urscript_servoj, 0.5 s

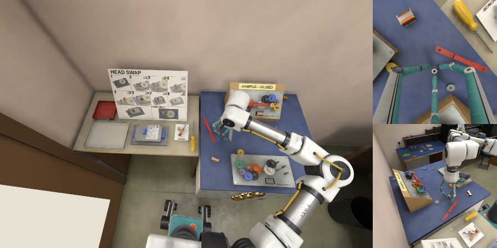R joints 114 43 -91 113 103 -94 51, 580 -147 27, 0 0 -100, 94 33 0, 28, tips 0 -20 199, 18 10 199, -17 10 199. Torso joints 221. Base. Camera 190 2 829, 47 7 -88, 13 -99 0
servoj([1.9926, 0.7529, -1.5896, 1.9702, 1.7974, -1.6464, 0.8856])
rq_move(214)
set_thumb([0.000, -0.020, 0.199])
set_index([0.018, 0.010, 0.199])
set_middle([-0.017, 0.010, 0.199])
set_torso([0.221])
set_base([0.000, 0.000, 0.0000])

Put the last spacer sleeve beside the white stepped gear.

servoj([1.9979, 0.7529, -1.5941, 1.9704, 1.8000, -1.6434, 0.8846])
rq_move(230)
set_thumb([0.000, -0.014, 0.199])
set_index([0.014, 0.008, 0.199])
set_middle([-0.012, 0.006, 0.199])
set_base([0.000, 0.000, -0.0002])
